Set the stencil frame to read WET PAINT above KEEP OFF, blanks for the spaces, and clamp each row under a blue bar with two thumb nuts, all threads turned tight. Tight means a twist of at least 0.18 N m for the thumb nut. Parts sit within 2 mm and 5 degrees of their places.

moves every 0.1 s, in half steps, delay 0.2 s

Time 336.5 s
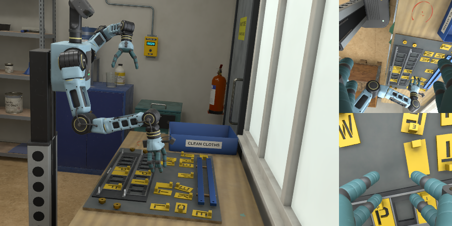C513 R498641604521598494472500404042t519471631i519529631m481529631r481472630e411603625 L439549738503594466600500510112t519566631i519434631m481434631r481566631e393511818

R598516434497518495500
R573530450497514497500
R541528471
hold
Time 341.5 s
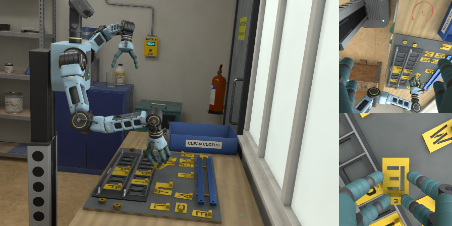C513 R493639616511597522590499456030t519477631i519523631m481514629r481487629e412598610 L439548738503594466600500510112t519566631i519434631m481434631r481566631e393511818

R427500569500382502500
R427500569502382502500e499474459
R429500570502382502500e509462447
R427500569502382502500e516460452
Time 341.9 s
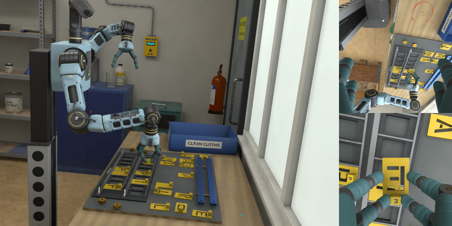C513 R482639627496597523598500520030t519477631i519523631m481514629r481487629e409596606 L439549738503594466600500510112t519566631i519434631m481434631r481566631e393511818

R427502569500382502500e526460458
R425506569501384504500e526472476
R428514567501388504500
R438532554501406504500
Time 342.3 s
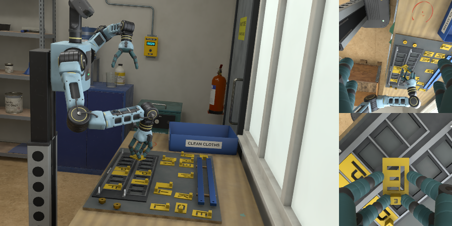C513 R470639638483597515566500575030t519477631i519523631m481514629r481487629e410591598 L439549738503594466600500510112t519566631i519434631m481434631r481566631e393511818

R454546541502428502500
R472540524502458502500
R486524511
R493510504500492500500
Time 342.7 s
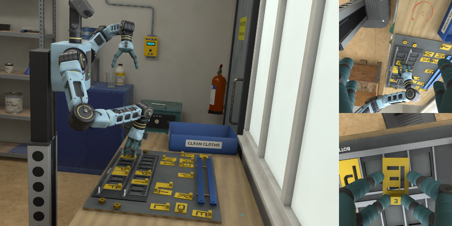C513 R460643647476597503516501599030t519477631i519523631m481514629r481487629e413589598 L439549739503594466600500510112t519566631i519434631m481434631r481566631e393511818

hold
R498500500
hold
R500502500
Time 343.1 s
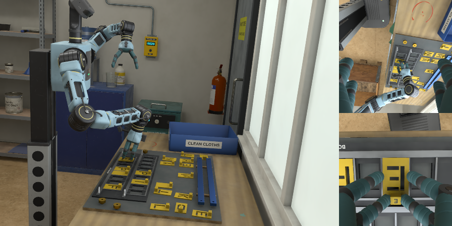C513 R459646649476597502507500600030t519477631i519523631m481514629r481487629e413590599 L439549738503594466600500510112t519566631i519434631m481434631r481566631e393511818

R500506500497500503500
R500510500495498505500
R500512500
R500512500
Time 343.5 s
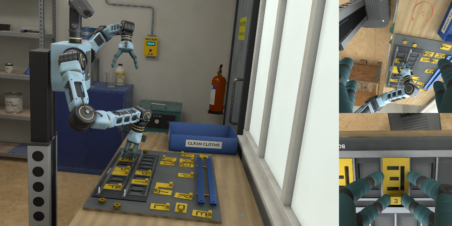C513 R459647649475597501507501600030t519477631i519523631m481514629r481487629e414590599 L439548739503594466600500510112t519566631i519434631m481434631r481566631e393511818

R498512498
R498510498
hold
hold
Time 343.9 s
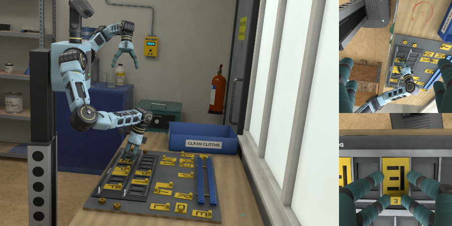C513 R459649649473596499506503600030t519477631i519523631m481514629r481486629e415591600 L439549739503594466600500510112t519566631i519434631m481434631r481566631e393511818

R498500500
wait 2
Rm500494498r500506498
R498498500m500501500r500501500
R498496500t500498500i500502500m500502500r500498500
R500492500t500495500i500505500m500504500r500496500
R505472503t500494500i500506500m500511501r500489501
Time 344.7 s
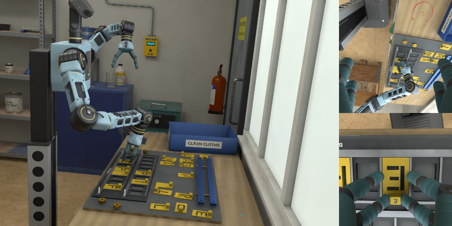C513 R459649649473596499506503600030t519477631i519523631m481514629r481486629e415591601 L439549739503594466600500510112t519566631i519434631m481434631r481566631e393511818

R516452509t500496500i500504500m500512501r500488501e524486499
R547448527502500498500m500510501e553484517
R579458544m500505501
R609476560502502498500m500503501r500497501
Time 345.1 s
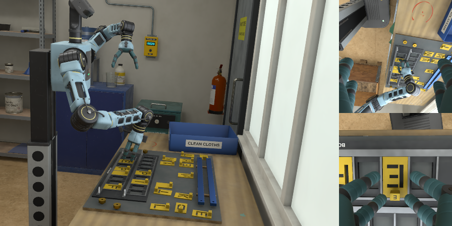C513 R460646649473596499506503600041t519471631i519528631m481523630r481477630e416590600 L439548739503594466600500510112t519566631i519434631m481434631r481566631e393511818

R628488573503502497500
R635494577
R633500576503500495500
R610514564
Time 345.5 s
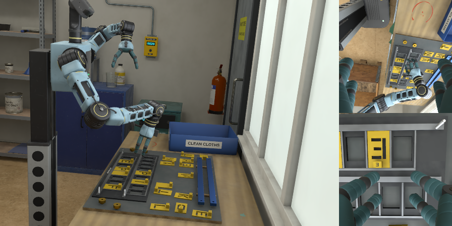C513 R475641658474597500507501600041t519471631i519529631m481528631r481471631e429589610 L439549738503594466600500510112t519566631i519434631m481434631r481566631e393511818

R582528548
R547526529
hold
hold
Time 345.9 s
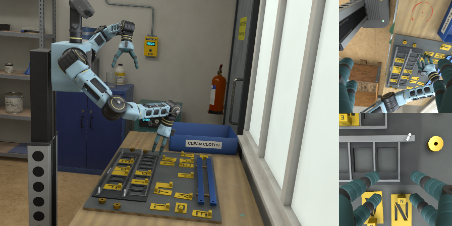C513 R494643669474597502507500600041t519471631i519529631m481529631r481471631e443583629 L439549739503594466600500510112t519566631i519434631m481434631r481566631e393511818

hold
hold
hold
hold
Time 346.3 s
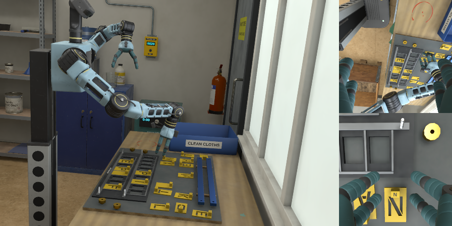C513 R497645671476597502507500600041t519471631i519529631m481529631r481471631e444582632 L439549739503594466600500510112t519566631i519434631m481434631r481566631e393511818

R500512498t500505500i500495500m500495500r500505500
R499524496
R499530496t500505500i500495500m500495500r500505500
R498526498t500505499i500492498m500493498r500508498
R498518498500502498500t500501500i500499500m500499500r500501500
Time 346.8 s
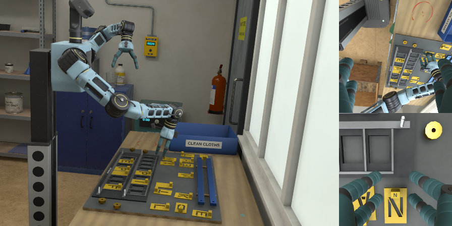C513 R497647671476597502507500600035t519474631i519526631m481526631r481474631e444582633 L439549739503594466600500510112t519566631i519434631m481434631r481566631e393511818

hold
Rr500498501
hold
hold
